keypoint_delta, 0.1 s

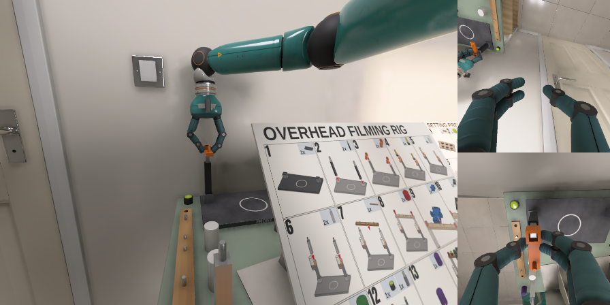R -63 77 486, 1 100 -2, 97 -1 24, 16, tips 0 -17 144, 12 17 146, -12 16 146. L -336 -265 237, -15 91 40, -93 0 -36, 28, tips 0 23 145, 12 -22 147, -12 -22 147. Base. Head -46 11. Camera 267, 0 18 98, 100 0 0

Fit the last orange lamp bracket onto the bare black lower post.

R500505500514499504486500497t500509497i500493498m500493497 L500500500504500501496500498t500500500i500500500m500500500 B500500500 E501500
